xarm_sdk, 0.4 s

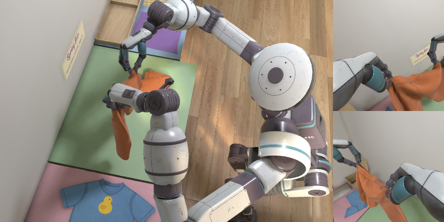R 723 -35 1165, -15 65 -74, 92 37 13, 0, tips 22 54 150, 31 70 154, 6 68 152. L 727 184 1235, 29 -12 -95, -94 12 -30, 0, tips 20 -55 151, 33 -65 154, 6 -66 153. Base. Camera 481 874 2389, 5 -52 -85, -98 -19 6
right.set_servo_cartesian([722.8, -35.0, 1164.5, 170.1, -40.9, 118.2])
right.set_gripper_position(0)
right.move_thumb(21.8, 54.1, 149.8)
right.move_index(31.3, 70.3, 154.0)
right.move_middle(6.2, 68.5, 152.4)
left.set_servo_cartesian([726.6, 184.4, 1235.1, -162.2, -4.6, -98.8])
left.set_gripper_position(0)
left.move_thumb(20.2, -54.5, 150.9)
left.move_index(32.6, -65.2, 154.5)
left.move_middle(5.9, -66.3, 153.2)
base.move(0.0, 0.0, 0.0)

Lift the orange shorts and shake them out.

right.set_servo_cartesian([719.8, -21.7, 1150.1, 171.5, -43.2, 111.5])
right.move_thumb(24.8, 72.9, 141.2)
right.move_index(29.3, 52.2, 146.3)
right.move_middle(6.6, 64.0, 149.9)
left.set_servo_cartesian([730.8, 177.9, 1264.0, -162.4, 2.6, -95.3])
left.move_thumb(25.2, -76.6, 141.1)
left.move_index(28.9, -46.2, 145.5)
left.move_middle(6.1, -58.9, 149.7)
base.move(-0.1, 0.1, 0.0)
